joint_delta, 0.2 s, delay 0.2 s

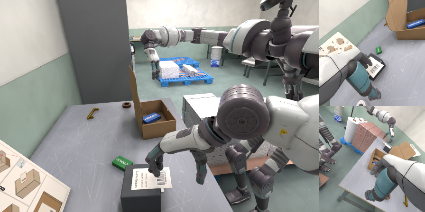R joints 65 92 -32 107 126 -76 -69, 544 -488 179, 0 -1 -100, 17 99 0, 61, tips 21 17 153, 30 99 154, 6 99 154. L joints 94 63 -60 109 79 -62 3, 732 262 125, 0 -1 -100, -77 64 0, 95, tips 21 0 153, 30 -115 155, 6 -115 154. Torso joints 375. Base. Camera 892 564 496, -30 -84 -44, -94 34 -2

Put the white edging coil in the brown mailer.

R500499500500499499501499t500500500i500500500m500499500 L470531515416521532436501t500500500i500500500
